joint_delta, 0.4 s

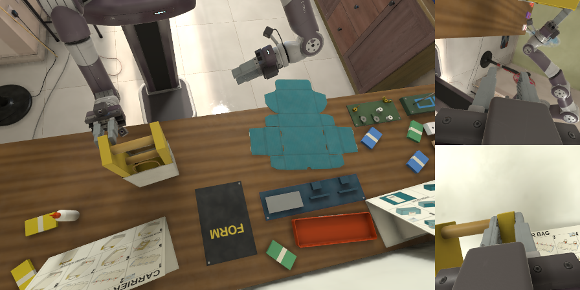R joints -4 33 85 35 0 -90 0, 626 -148 364, 89 6 46, 6 -100 1, 24. L joints 32 49 21 60 -131 -95 131, 492 263 337, -1 -89 -46, 1 -46 89, 34. Torso joints 834. Base. Camera 875 43 907, -29 16 -94, 26 96 8

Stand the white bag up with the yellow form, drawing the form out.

R498323524595506549504476 L500495508496500501500500 B500500500
